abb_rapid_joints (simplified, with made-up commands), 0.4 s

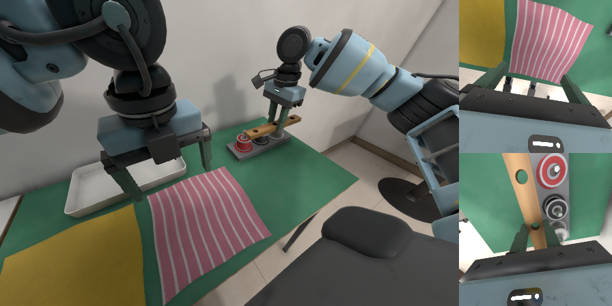R joints 134 63 -79 95 95 -107 -56, 529 -398 888, 0 1 -100, 100 -2 -1, 31. L joints 148 6 -84 93 -68 96 -90, 429 -50 938, 0 0 -100, 0 -100 0, 110. Torso joints 241. Base. Camera 235 -43 1147, 64 -39 -67, -52 -85 0
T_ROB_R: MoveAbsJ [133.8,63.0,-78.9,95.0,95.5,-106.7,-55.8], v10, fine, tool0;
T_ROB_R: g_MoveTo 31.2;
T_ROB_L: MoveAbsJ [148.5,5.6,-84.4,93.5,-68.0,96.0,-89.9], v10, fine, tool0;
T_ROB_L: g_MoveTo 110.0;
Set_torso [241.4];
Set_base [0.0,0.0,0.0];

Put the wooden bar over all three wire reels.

T_ROB_R: MoveAbsJ [133.5,61.3,-78.9,92.2,94.6,-106.6,-56.9], v30, fine, tool0;
T_ROB_R: g_MoveTo 0.0;
T_ROB_L: MoveAbsJ [148.5,5.6,-84.4,93.4,-68.0,96.0,-89.9], v10, fine, tool0;
